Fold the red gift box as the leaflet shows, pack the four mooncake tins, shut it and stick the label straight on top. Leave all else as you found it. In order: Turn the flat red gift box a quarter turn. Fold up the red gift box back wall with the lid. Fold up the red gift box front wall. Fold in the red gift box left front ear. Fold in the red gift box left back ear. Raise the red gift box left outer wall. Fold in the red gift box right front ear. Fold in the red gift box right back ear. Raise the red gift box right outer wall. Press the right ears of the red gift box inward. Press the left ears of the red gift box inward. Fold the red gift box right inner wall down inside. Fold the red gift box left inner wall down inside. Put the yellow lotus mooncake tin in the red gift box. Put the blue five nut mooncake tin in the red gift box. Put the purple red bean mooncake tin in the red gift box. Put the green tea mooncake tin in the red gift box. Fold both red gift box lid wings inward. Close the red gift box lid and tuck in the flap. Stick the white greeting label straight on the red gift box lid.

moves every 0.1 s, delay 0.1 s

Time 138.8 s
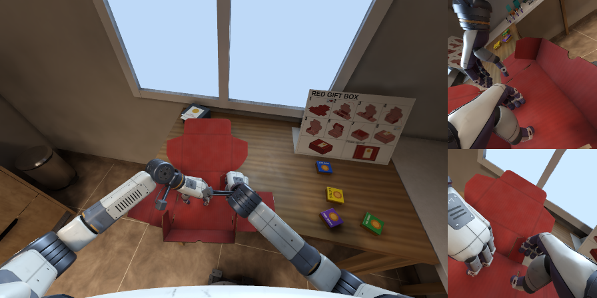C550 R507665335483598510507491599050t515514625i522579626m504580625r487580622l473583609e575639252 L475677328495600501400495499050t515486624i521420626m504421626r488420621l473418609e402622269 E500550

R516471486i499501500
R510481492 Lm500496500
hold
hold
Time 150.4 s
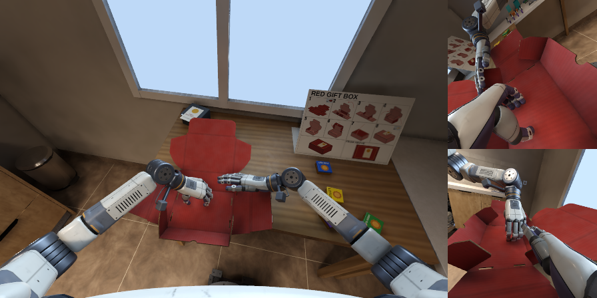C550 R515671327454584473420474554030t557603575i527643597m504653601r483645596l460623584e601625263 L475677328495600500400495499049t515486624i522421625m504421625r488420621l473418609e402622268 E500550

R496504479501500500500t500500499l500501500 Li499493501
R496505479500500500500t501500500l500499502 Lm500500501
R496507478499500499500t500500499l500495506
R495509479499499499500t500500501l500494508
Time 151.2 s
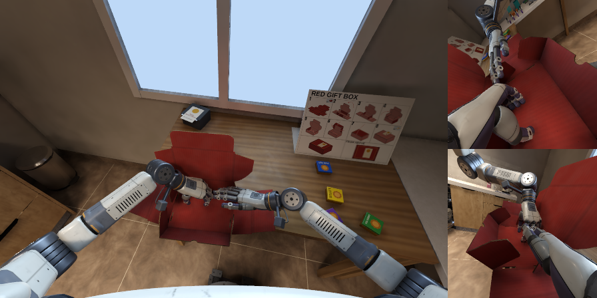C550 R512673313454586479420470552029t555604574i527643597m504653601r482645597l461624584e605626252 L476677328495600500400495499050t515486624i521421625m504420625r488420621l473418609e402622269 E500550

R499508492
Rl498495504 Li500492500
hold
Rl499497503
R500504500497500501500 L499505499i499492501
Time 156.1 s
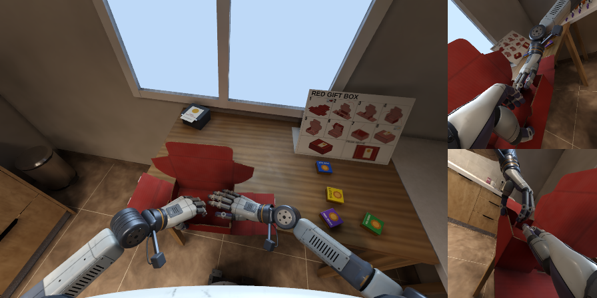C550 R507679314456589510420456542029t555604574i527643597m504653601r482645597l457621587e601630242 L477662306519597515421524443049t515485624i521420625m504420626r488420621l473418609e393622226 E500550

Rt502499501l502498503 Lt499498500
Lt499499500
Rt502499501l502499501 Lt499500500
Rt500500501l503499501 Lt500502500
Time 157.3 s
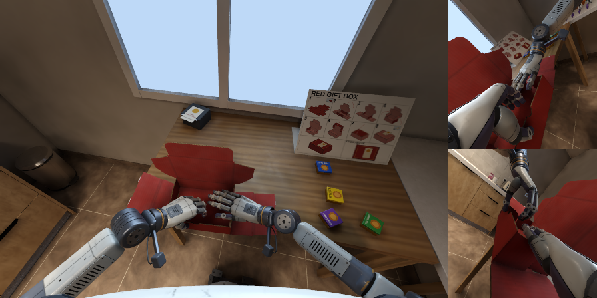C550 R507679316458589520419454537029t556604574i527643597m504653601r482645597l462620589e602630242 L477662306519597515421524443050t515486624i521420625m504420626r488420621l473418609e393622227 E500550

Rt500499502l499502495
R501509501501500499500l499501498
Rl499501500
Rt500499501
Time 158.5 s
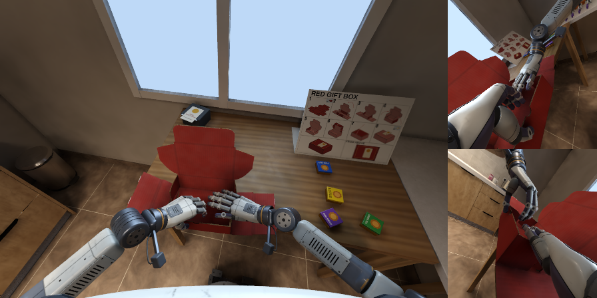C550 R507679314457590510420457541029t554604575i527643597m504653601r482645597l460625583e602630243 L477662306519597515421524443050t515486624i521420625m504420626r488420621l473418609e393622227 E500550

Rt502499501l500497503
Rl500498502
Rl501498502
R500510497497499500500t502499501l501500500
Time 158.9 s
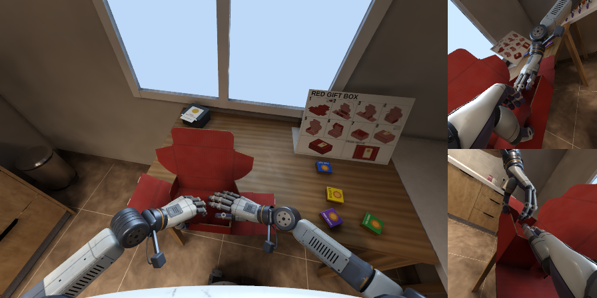C550 R507679313457590507420458543029t556604574i527643597m504653601r482645597l460621587e602630243 L477662306519597515421524443050t515486624i521420625m504420626r488420621l473418609e393622227 E500550

R500510495493499500500l500501499
R500510495493499500500
Rt500499501l500501498
Rt501499501l500501499
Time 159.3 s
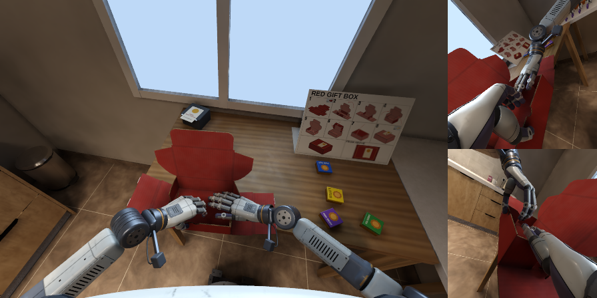C550 R507680312457590502420460545029t556604574i527643597m504653601r482645597l460622586e602629244 L477662306519597515421524443051t515486624i521420625m504420626r488420621l473418609e393622227 E500550

Rl500501498
R499510497
Rl500501499 L499495500t499500500
Rl500501500 L496477496
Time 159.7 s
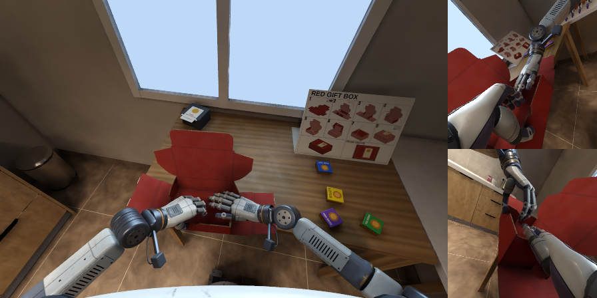C550 R507680312456590502420460545029t555604574i527643597m504653601r482645597l460623584e602629244 L477661306519597515421524443051t515486624i521420625m504420626r488420621l473418609e392622227 E500550

L488462495500502499500
Rl501500500 L473463502500508499500e462465514
Rl501498502 L459475511500513498500e450447524
Rl501497503 L450486519500516498500e452440527
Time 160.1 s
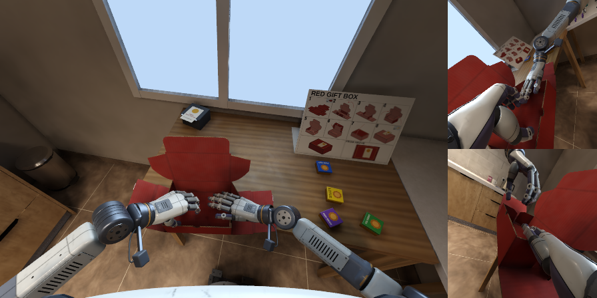C550 R507680312456590502420460545029t556604574i527643597m504653601r482645597l461622586e601629244 L469649306522597513417525450051t515486624i521420625m504420626r488420621l473418609e380610231 E500550

Rl499501498 L446492522500517498500e463446521
Rl499503495 L446495523500518498500e479465514
Rl498504494 L446497522500518497500
Rl499503494 L446498522500518496500
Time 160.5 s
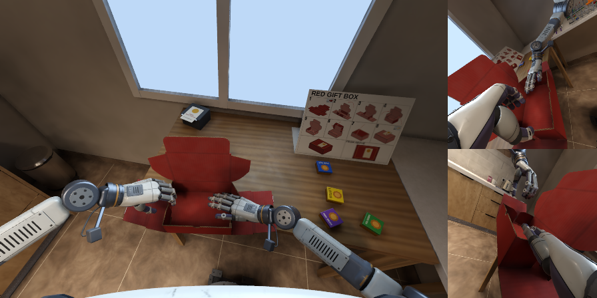C550 R507680312456590502420460545030t556604574i527643597m504653601r482645597l461621588e602629244 L451647312526596509409527468051t515486624i521420625m504420626r488420621l473418609e370596236 E500550

Rl499503494 L447500521500518496500
Rl499503494 L447500522501519497500
Rt500499501l499502495 L447501522501518498500
Rl499502495 L447504521501516497500
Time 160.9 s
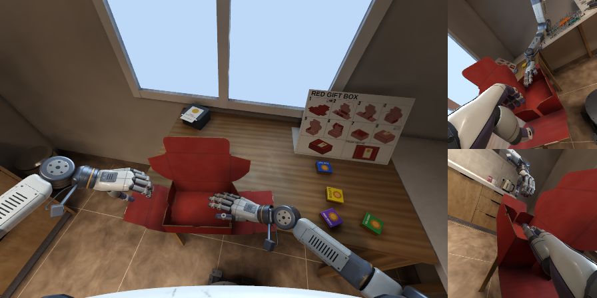C550 R507680312456590502420460545029t556604574i527643597m504653601r482645597l460623586e602629244 L430646320532595503406532491051t515486624i521420625m504420626r488420621l473418609e371596242 E500550

Rt500499500l500502494 L447508517500513496500
Rl500503493 L447515513499509494500
Rt500499500 L453517508499505495500
L472513504499502497500
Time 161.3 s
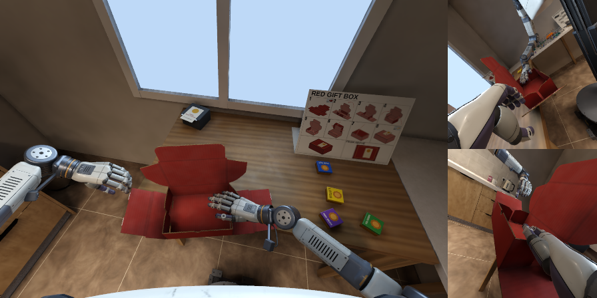C550 R507680312457590501420461545030t555604574i527643597m504653601r482645597l460625581e602629244 L410649325539592499408539505051t515486624i521420625m504420626r488420621l473418609e375600252 E500550

Rt500499501 L490507501
Rt501499501l500500501
Rt500500501
Rt502499502l500499502
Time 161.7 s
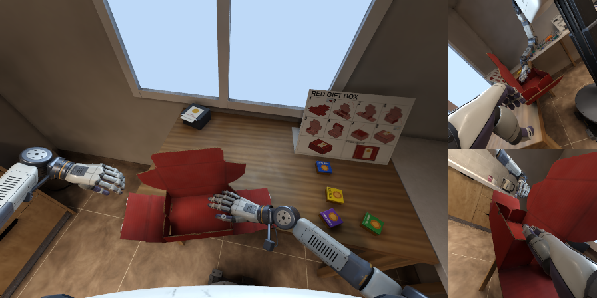C550 R507680312457590501420461545030t555603574i527643597m504653601r482645597l460626579e601630244 L405651326540592498409540506051t515486624i521420625m504420626r488420621l473418609e376601255 E500550

Rt500500502l500499502 L500501501
Rt498500501l500499502
R501507500499500500500t499500501l500499502 L499501502
Rt498500501l500499503
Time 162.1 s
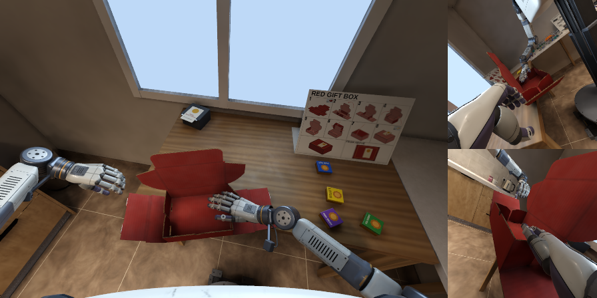C550 R507680312457590501420461545030t557603574i527643597m504653601r482645597l460625581e602630244 L405651326540592498408540506051t515486624i521420625m504420626r488420621l473418609e376601255 E500550

Rt501499501l500501499
R500507500t499500501l500501500
Rl500498502
Rt495502501l500498502
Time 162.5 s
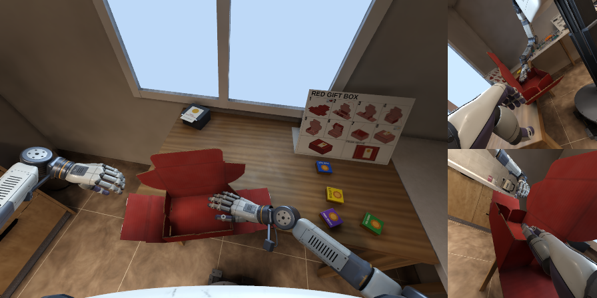C550 R507680312457590501420461545030t558603574i527643597m504653601r482645597l460626582e602630244 L405651326540592498408540506051t515486624i521420625m504420626r488420621l473418609e376601255 E500550

Rt498500501l500498503 L499502488501497499500
Rt496501502 L498504471503492499500e481481459
R501507501t495501502 L497505458504489499500e475470444
Rt495501502l501500500 L497504457504489499500e478466447
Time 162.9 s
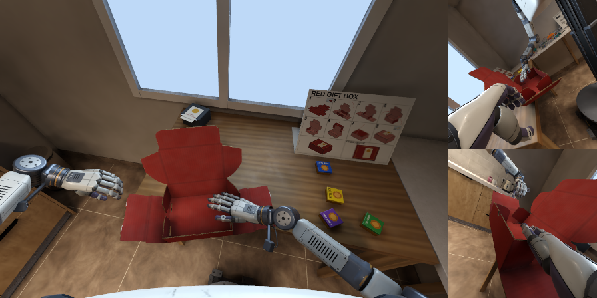C550 R507680311456590501420461545030t559603574i527643597m504653601r482645597l460624585e601630243 L404652319540592502408540501051t515486624i521420625m504420626r488420621l473418609e373599248 E500550

Rt493502501l500499500 L498505460503491498500e486470454
Rt495501501 L500514469503492497500e495485465
Rt495501501l500499500 L502531479502494495500e506510478
Rl500499501 L510533489501496495500
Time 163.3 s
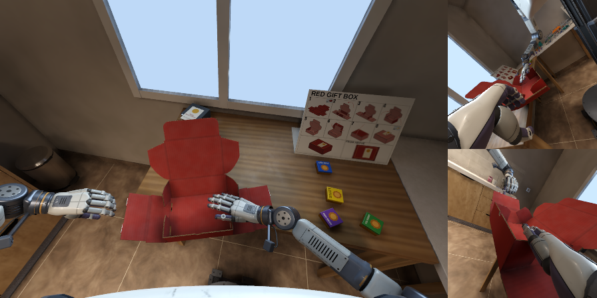C550 R507680311456590501420461545029t556604574i527643597m504653601r482645597l460621588e601630244 L404657305543590513410544491051t515486624i521420625m504420626r488420621l473418609e368590229 E500550

Rl500502497 L521516497500499496500
Rt496501502 L529496502
L532485503
L531484503500500500500m500499500e497492497
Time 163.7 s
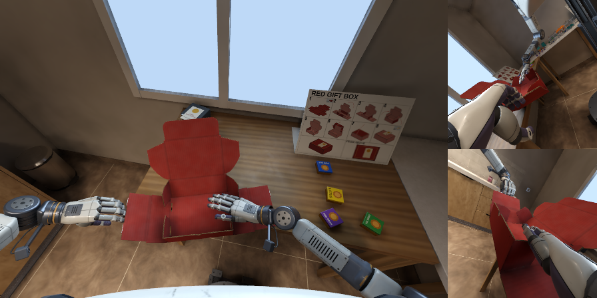C550 R507680311456590501420461545029t556604574i527643597m504653601r482645597l461620589e602630244 L412659304546588514412547491050t515486624i521420625m504422625r488420621l473418609e370594228 E500550

Rt497500501 L533488504e498495499
Rt497500501 L534492504e499498502
L535495505m499498500
L528497505
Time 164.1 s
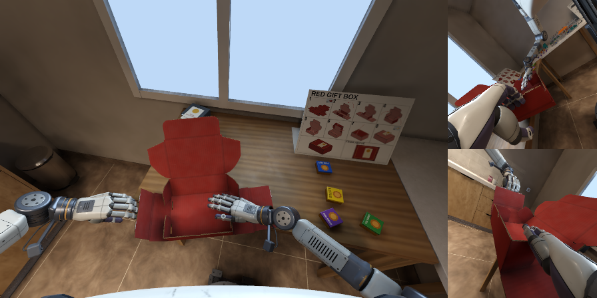C550 R507681312456590501420461545029t554604574i527643597m504653601r482645597l461620589e602630244 L424654305546587514413548491051t515486624i521420625m505419625r488420621l473418609e369592227 E500550

L516498504m499500500
hold
hold
hold
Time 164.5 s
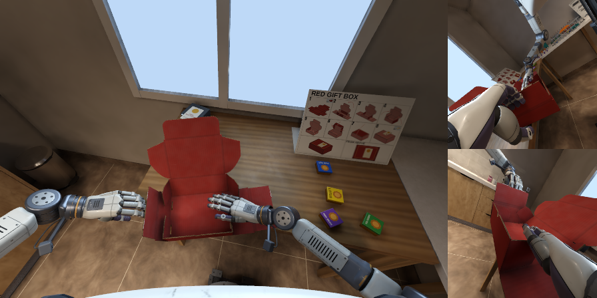C550 R507681311456590501420461546029t554604574i527643597m504653601r482645597l461620589e601630244 L430653305546588514412547491051t515486624i521420625m504420625r488420621l473418609e370593228 E500550

Rt498500501 L485506499503501499500
L469510498505501499500
L457513496507501499500e502502492
Rt498500502 L454510496506501500500e499497496
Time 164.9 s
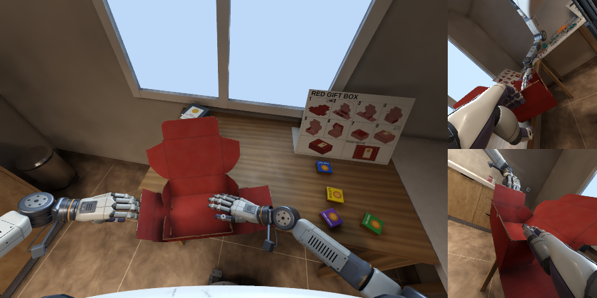C550 R507681311457590501420461546029t555604574i527643597m504653601r482645597l461620588e601630244 L420656305547586518413548494051t515486624i521420625m504420625r488420621l473418609e370593225 E500550

R501503500t499500502 L450503495504501502500
R501500500t498500501 L450495495501500504500
R501497500t496501501 L465494497500500504500
R500495500 L485497499
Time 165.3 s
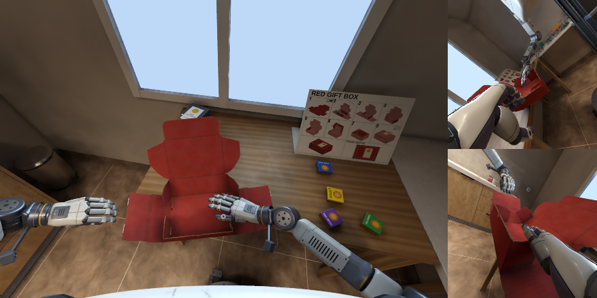C550 R507680311457590501420461545029t554604575i527643597m504653601r482645597l461621588e602629243 L402655302544587521411546496051t515486624i521420625m504420625r488420621l473418609e369589224 E500550

R500492498
R500491495
R499490493t501500500
R498489492 L500500500
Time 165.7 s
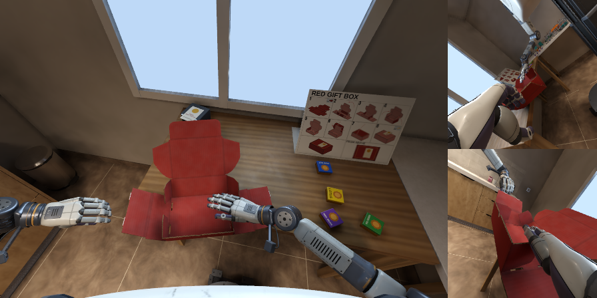C550 R507677309457590500420461545029t553604575i527643597m504653601r482645597l461621588e603629242 L402655302544588521411545496051t515486624i521420625m504420625r488420621l473418609e368589224 E500550

R499485492t502500499
R501481491
R508475492501498499500t500500499
R515472493502495497500
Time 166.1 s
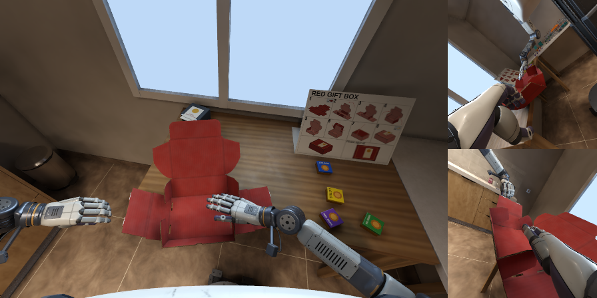C550 R508670306457590501419461545029t555604575i527643597m504653601r482645597l461621588e606627240 L402655302544588521411545496051t515486624i521420625m504420625r488420621l473418609e369589224 E500550

R523476497504490495500t501500500
R528483501505487493500
R531489504506484491500
R531492504506484491500
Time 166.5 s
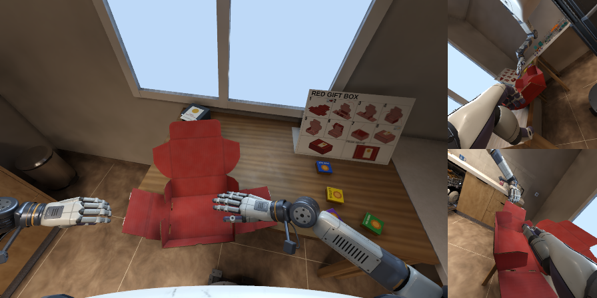C550 R518662306465594501410467529029t556604574i527643597m504653601r482645597l461621588e616619245 L402655302544588521411545496051t515486624i521420625m504420625r488420621l473418609e368589224 E500550

R530492504506484491500
R529492503505485491500
R520494502504490494500
hold
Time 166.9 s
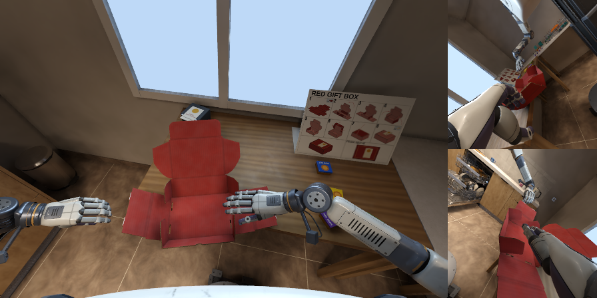C550 R529659307475597502404475509029t556604574i527643597m504653601r482645597l461621588e622612250 L402655302544588521411545496051t515486624i521420625m504420625r488420621l473418609e368589224 E500550

hold
hold
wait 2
R500501499 L500500499
hold
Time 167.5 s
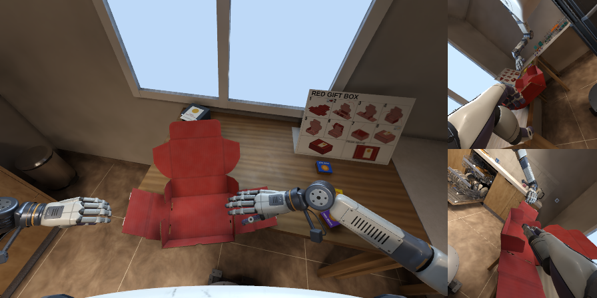C550 R529659307476597502403475509029t556604574i527643597m504653601r482645597l461621588e622612250 L402655302544588521411545496051t515486624i521420625m504420625r488420621l473418609e368589224 E500550

R500500499
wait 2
R500500500
Rl499503497
Rt510492504i499496505m500498503
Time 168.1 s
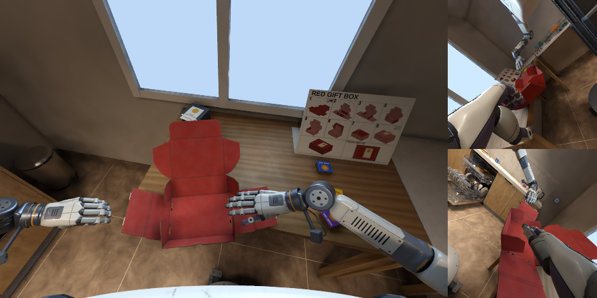C550 R529659306476597502403475509029t556604574i527643597m504653601r482645597l461621588e622611249 L402655302544588521411545496051t515486624i521420625m504420625r488420621l473418609e368589223 E500550

Rt523467520i497485515m500487512r501495506l500501499
Rt515437538i496475521m500477517r503484514l504495506
Rt481414545i495468521m500463519r504476518l507491510
Rt442412532m500466513r504471517l510485514
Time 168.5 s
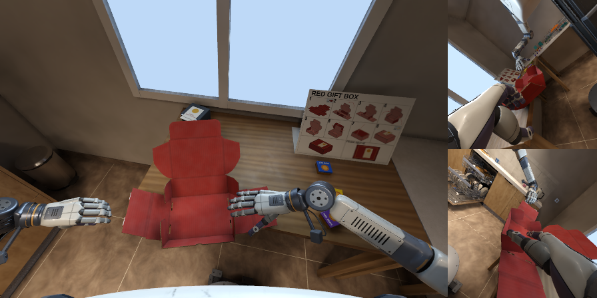C550 R529659306476597502403475509061t573549610i523620618m504630619r485631610l464619591e622611249 L402655302544588521411545496051t515486624i521420625m504420625r488420621l473418609e368589223 E500550

Rt448442515i498486507m500476507r502483509
Rt463471500m500489502r501485506
Rt487488497l502496503
Rt493504500i500494502m500493500r500489502l502493504 L501498501499500501500
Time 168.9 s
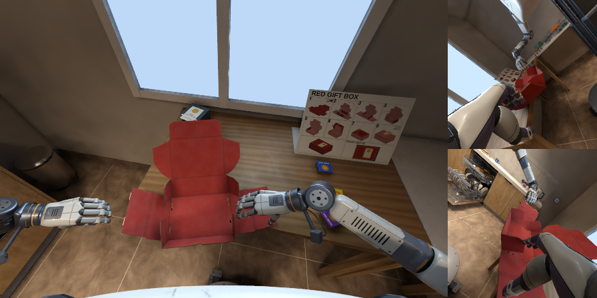C550 R529659306476597502403475509096t520493624i521605624m504607625r487610620l470607601e622611249 L402655302544588521411545496051t515486624i521420625m504420625r488420621l473418609e368589223 E500550

R503499502500503500500t497514500i500488501m500488500r500486501l502489506 L506490506495499507500
R506499503500507500500m500488500r500488500 L513480512491499513500e486465513
R508499504500509501500t499510500i500491499m500488500r500488500 L519474515488498517500e483453523
R508499505500509501500t500511500i500492499m500488500r500489500l500493503 L523475516488498517500e485451530
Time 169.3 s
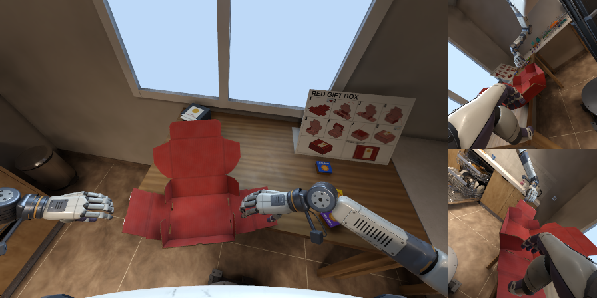C550 R530659307476597504404475514074t515504624i521593626m504595625r487595622l472596606e623611249 L405651305534593514407535492051t515486624i521420625m504420625r488420621l473418609e366583226 E500550

R507499505501508501500t500506500i500490500m500488500r500488500l500488503 L527482515490498515500e491463532
R506498504501507501500t500505500i500490500m500494500r500494500 L530488514493498513500e497487523
R505498503501507501500t500503500i500495500m500495500r500495500 L532492513495498512500e503516514
R506498503500508501500t500501500i501500500m500499500r500497500l500497500 L541495513497498513500e509542512
